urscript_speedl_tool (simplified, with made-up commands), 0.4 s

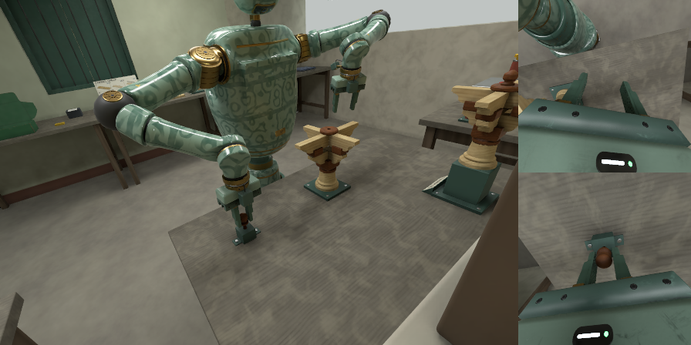R -94 441 513, -1 100 0, 81 1 59, 28. L 298 270 912, -3 98 21, 99 0 15, 60. Base. Camera 510, -6 50 87, 99 11 0

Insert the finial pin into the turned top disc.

right: speedl(in_tool([-0.001, 0.000, -0.013, 0.00, 0.00, 0.00]), a=5)
right: rq_move(255)
left: speedl(in_tool([0.000, 0.000, 0.000, 0.00, 0.00, 0.00]), a=5)
left: rq_move(116)
set_base([0.000, 0.000, 0.000])
